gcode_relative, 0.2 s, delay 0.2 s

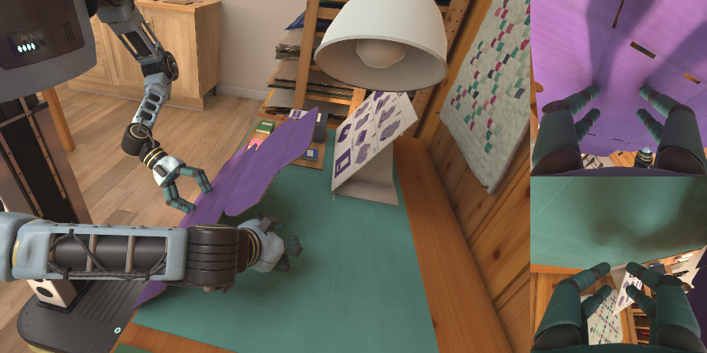R 613 -106 813, 32 74 -59, -86 49 14, 20, tips 19 -18 131, 19 18 131, -19 18 131, -19 -18 131. L 368 52 728, 83 -23 -51, 56 43 71, 52, tips 19 35 131, 19 -33 132, -19 -35 131, -19 35 131. Base. Camera 642 -495 1246, -14 79 -59, 97 22 7

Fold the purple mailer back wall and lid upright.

T1 G91 G1 X-0.1 Y-0.5 Z0.1 A0.0 B0.0 C0.0 S19.8
T2 G91 G1 X0.0 Y0.0 Z0.0 A0.0 B0.0 C0.0 S56.6
T2 M100 (index) 0.0 -0.9 0.1
